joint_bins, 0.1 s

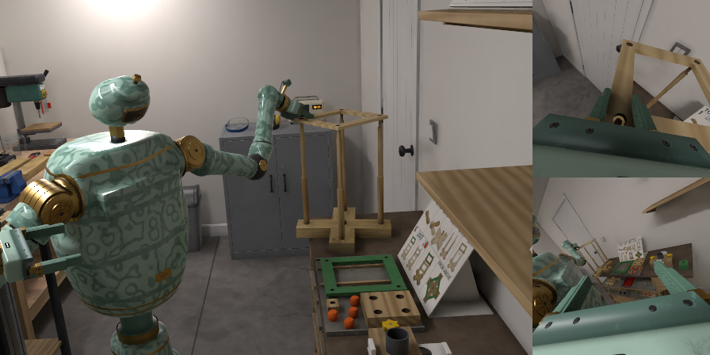R joints -13 48 58 119 -71 103 -62, 285 -361 488, 36 93 -7, 90 -37 -23, 110. L joints 24 62 84 85 42 -111 -165, 100 882 492, 29 81 -50, 94 -33 0, 37. Torso joints 413. Base. Camera 1215 -941 911, -56 77 -30, 82 57 -7

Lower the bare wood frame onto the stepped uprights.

129 129 128 128 128 128 129 255 119 124 132 130 131 132 129 63 127 128 128 128
